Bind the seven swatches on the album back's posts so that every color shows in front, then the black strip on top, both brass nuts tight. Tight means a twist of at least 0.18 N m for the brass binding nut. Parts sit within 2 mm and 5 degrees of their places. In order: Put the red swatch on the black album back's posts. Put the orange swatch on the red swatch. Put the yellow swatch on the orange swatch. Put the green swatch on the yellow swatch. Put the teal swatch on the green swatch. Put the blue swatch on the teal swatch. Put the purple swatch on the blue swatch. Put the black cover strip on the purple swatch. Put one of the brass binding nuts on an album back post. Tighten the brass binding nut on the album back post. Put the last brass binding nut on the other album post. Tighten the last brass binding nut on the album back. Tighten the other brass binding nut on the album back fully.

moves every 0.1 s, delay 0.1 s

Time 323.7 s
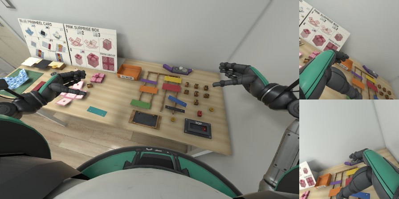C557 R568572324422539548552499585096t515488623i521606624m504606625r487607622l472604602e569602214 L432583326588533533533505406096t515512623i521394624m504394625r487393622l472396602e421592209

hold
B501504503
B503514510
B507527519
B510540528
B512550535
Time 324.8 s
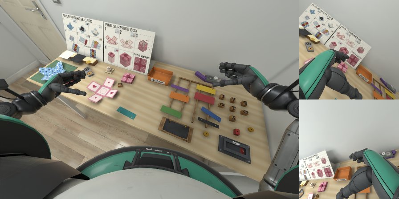C557 R568572324422539548552499585096t515488623i521606624m504606625r487607622l472604602e571602212 L432583325589533533533504406096t515512623i521394624m504394625r487393622l472396602e423592209

B507530521
B504516511
hold
hold
hold
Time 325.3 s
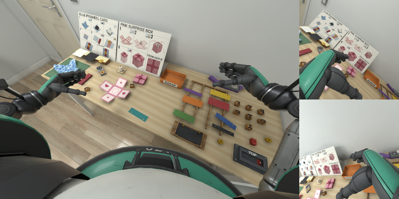C557 R568572324422539548552499585096t515488623i521606624m504606625r487607622l472604602e569602214 L432583325589533533533504406096t515512623i521394624m504394625r487393622l472396602e421592209

hold
hold
hold
hold
hold
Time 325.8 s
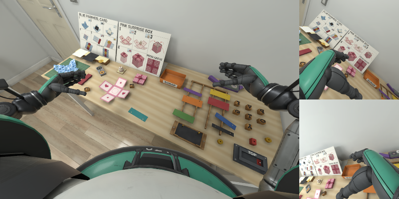C557 R568572324422539548552499585096t515488623i521606624m504606625r487607622l472604602e569602214 L432583325588533533533504406096t515512623i521394624m504394625r487393622l472396602e421592209

hold
hold
hold
Ri499500500m500490500r500497501
Ri497500500m500466493r500476499l501488505
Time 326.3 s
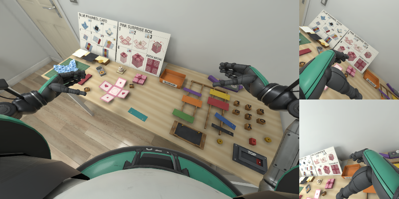C557 R568572324422539548552499585096t515488623i521606624m504606625r487607622l472604602e569602214 L432583325588533533533504406096t515512623i521394624m504394625r487393622l472396602e421592209

Ri495500500m501445471r501442481l504457504
Ri495500500m502452457r502441455l507438480
Rm501474462r502464451l505451456
Rm501493481r501490469l503479458
Rm501498493l500499477
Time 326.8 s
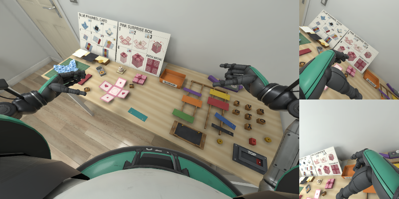C557 R568572324422539548552499585072t515488623i515605624m506544581r489540575l478538574e569602214 L432583326588533533533505406096t515512623i521394624m504394625r487393622l472396602e421592209

Rm500500495r501500498l500501493
Rm500500496r501500498l500501497
Rl501500498
Rr500501496
hold
Rr500500498
R503504501499500498500t500505502i500490502e509498497
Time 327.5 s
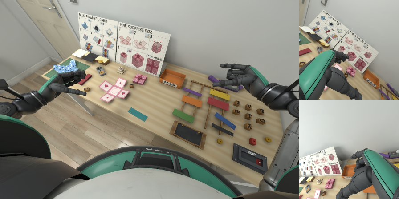C557 R568572324422539548552499585072t515488623i515605624m506544575r490540567l479539560e569602214 L432583326588533533533505406096t515512623i521394624m504394625r487393622l472396602e421592209

R510512504497500495500t500510501i500484500e524493494
R519524507493499490500t500511501i500484496e531491496
R529536510490498485500t500511500i500490494e531491503
R535545512488498481500t500510495i500496494e530491508
R538549514487498479500t500509496i500498499
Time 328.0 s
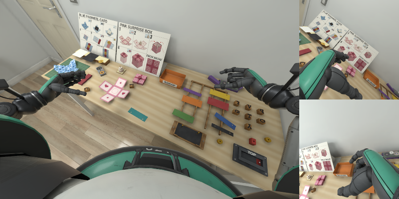C557 R575582327427553543551499586050t515500624i515586621m506544575r490540566l479539560e579599213 L432583326588533533533505406096t515512623i521394624m504394625r487393622l472396602e421592209

R539551515487498477500t500512501i501489497m500500498r500501498l500501499
R539551515487498477500t500498501i500500499m500500499r500500499l500501500
R539552514487499477500t500499495
R539552515487499477500t500506499i500497500m500500499r500500499l500500499
R538552515488498477500t500497499i500502500m500500501r500500501l500499500
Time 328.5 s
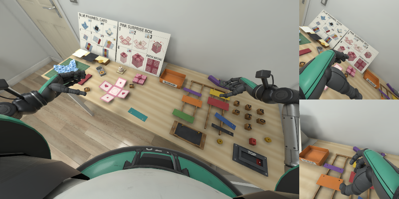C557 R595610333452584524547501588039t516509622i515583618m506544573r490540565l479540559e593594220 L432583326588533533533505406096t515512623i521394624m504394625r487393622l472396602e421592209

R537551515488498477500t500499497i500502500
R533547513490499479500t498497496i499505500
R526537511492499483500t499499496
R517525507495499488500i500501500
R508512503
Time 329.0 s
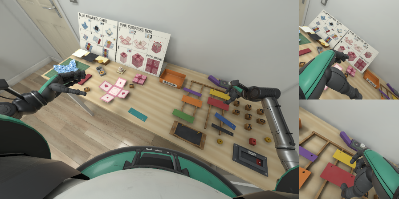C557 R614635339485599505544502590040t514509617i515584618m506544574r490540566l479539559e599591231 L432583325588533533533504406096t515512623i521394624m504394625r487393622l472396602e421592209

hold
R499500500500501499500
hold
R499499501500500500500
R498502501
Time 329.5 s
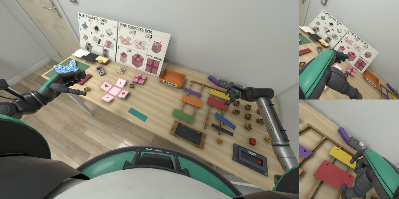C557 R617638340491600503545502589041t515508616i515585618m506544574r490540566l479539559e599591233 L432583326588533533533505406096t515512623i521394624m504394625r487393622l472396602e421592209

R495508500
R492515500501501499500
R490520500
R491521500501501499500
R494520500
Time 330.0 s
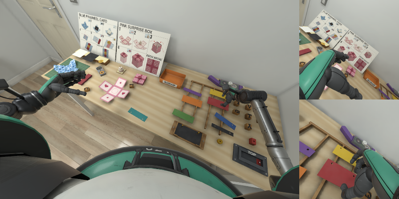C557 R614643340492600504545501589041t515508616i515585618m506544574r490540566l479539559e596592233 L432583326588533533533505406096t515512623i521394624m504394625r487393622l472396602e421592209

R497516500
R499512500
R500508500
R500504500
hold
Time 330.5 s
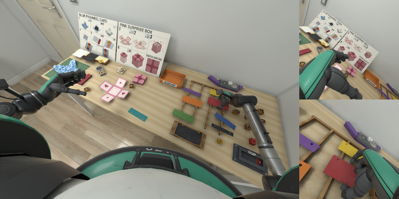C557 R612651340492600504546500589041t515508616i515585618m506544574r490540566l479539559e593594233 L432583326588533533533505406096t515512623i521394624m504394625r487393622l472396602e421592209

hold
hold
R500501500t500505493i500495492
R500502500
Rt501505493i501496493
Rt501504496i501496497
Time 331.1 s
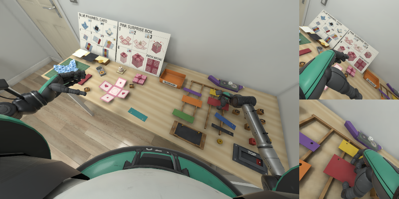C557 R612652340492600504546500589033t515513610i515580610m506544574r490540566l479539559e593594233 L432583326588533533533505406096t515512623i521394624m504394625r487393622l472396602e421592209

Rt501504497i501496498
Rt500502500i500499500r500500499
Rt501505498i501496498m500500498r500500498l500501499
Rt500498501i500503500m501500500r499500500l500500501
R500497501t499491509i499509509m500500501r500500501l500500501
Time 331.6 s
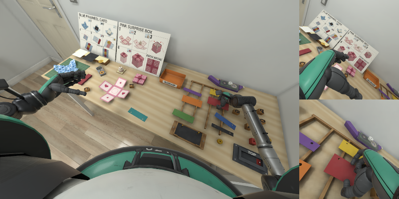C557 R612652340492600504546500589025t516519606i517575607m506544573r490540565l479539559e593594233 L432583326588533533533505406096t515512623i521394624m504394625r487393622l472396602e421592209

R501494502i499508509m500500501r500500501
R501493502i499505507
Rt499497502
R500500500t500499501
R500503500
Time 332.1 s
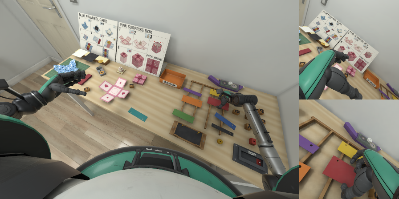C557 R612650341492600504546500589040t515509616i515585618m506544574r490540566l478539560e594594234 L432583326588533533533505406096t515512623i521394624m504394625r487393622l472396602e421592209

R500504500
R500503500
R500502500
hold
hold
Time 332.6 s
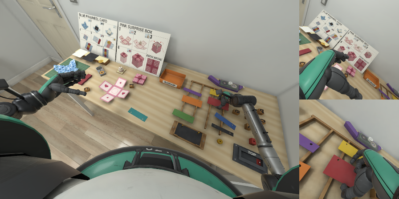C557 R612652341492600504546500589040t515509617i515585618m506544574r490540566l478539560e593594234 L432583326588533533533505406096t515512623i521394624m504394625r487393622l472396602e421592209

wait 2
R500501500t500505492i500496492
R500503500
Rt501505493i501496493
Rt501505496i501495496
Rt500501501i500498500
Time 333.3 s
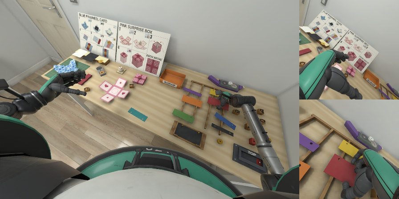C557 R612652341492600504546500589034t515513609i515581610m506544574r490540566l478539560e593594234 L432583326588533533533505406096t515512623i521394624m504394625r487393622l472396602e421592209

Rt499503501i500494500m500500498r500500498l501500498
R500498500t499506501i501491500m500500497r500500497l501500497
R500491500t500507500m500500497r500500497
R499483498t500508499m500500497r500500497l501500497
R493472492i501493498m500500497r500500497
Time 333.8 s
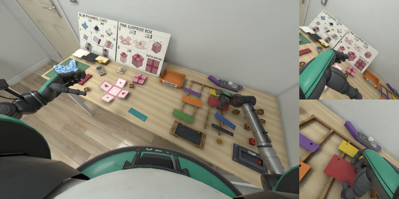C557 R612651341492600504546500589034t515513610i515580610m506544572r490540564l479539557e593594234 L432583326588533533533505406096t515512623i521394624m504394625r487393622l472396602e421592209

R485466484m500500497r500500497l501500498
R474475472m500500497r500500497l500500498
R465489463
R460499457m500500497r500501497l500500498
R460500456500499501500
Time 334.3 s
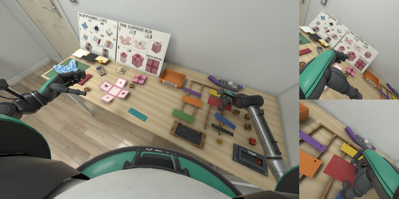C557 R603639331492600504546500589034t515513610i515580610m506544567r491540559l479539554e593594222 L432583326588533533533504406096t515512623i521394624m504394625r487393622l472396602e421592209

R460501456m500500497l500501498
R460501456
R459501456499499500500m500501498r499501499l500501499
R459501456
R459501457
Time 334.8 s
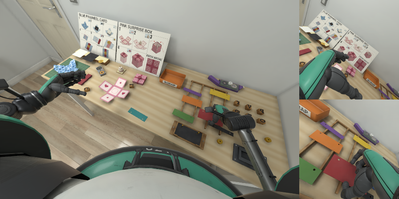C557 R583639308492600505545499589034t515513610i515580610m506544563r490541557l479540552e584593199 L432583326588533533533505406096t515512623i521394624m504394625r487393622l472396602e421592209

R461501458r500502499l500501499
R467501464e482483467
R474500471e487485474
R485500484
hold
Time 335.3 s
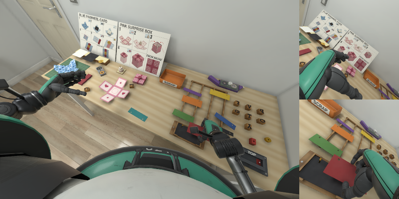C557 R565639289492600505545499589034t515513610i515580610m506545563r490543556l478541551e573586181 L432583326588533533533505406096t515512623i521394624m504394625r487393622l472396602e421592209

hold
hold
R491503504500500502500
R481506508
R476507511500500503500
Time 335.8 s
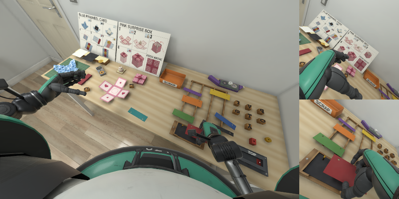C557 R562640288491599504545500589034t515513610i515580610m506545563r490543556l478541551e572586180 L432583325588533533533505406096t515512623i521394624m504394625r487393622l472396602e420592209

R478506511
R487506507500501502500
R495506503500501501500
R500508500
R501508499
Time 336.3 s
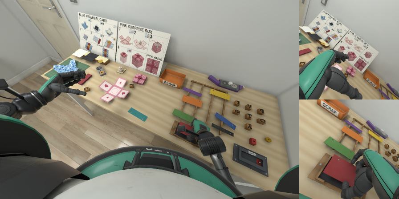C557 R554643292488599504546502589034t515513610i515580610m506545563r490543556l478541551e566590184 L432583325588533533533504406096t515512623i521394624m504394625r487393622l472396602e421592209

R501506500
R500504499
hold
hold
R501505499498500501500
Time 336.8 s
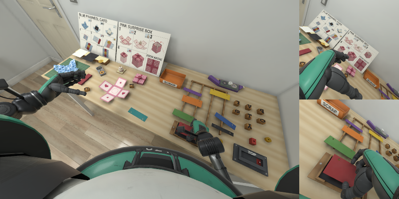C557 R554645292488599505546501589034t515512610i516579609m506545563r490543556l478541551e566590184 L432583326588533533533505406096t515512623i521394624m504394625r487393622l472396602e421592209

R502507499496500502500
Ri500494501
R501506499
Rt500508497i500494499
hold
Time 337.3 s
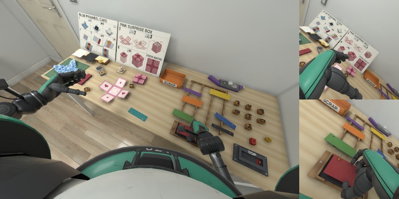C557 R554646292486599502545505589034t515514610i515580611m506545563r490543556l478541551e567591185 L432583325588533533533504406096t515512623i521394624m504394625r487393622l472396602e421592209

hold
R499510500503500501500
R499519499506500501500i501492498
R500517499
R500506500
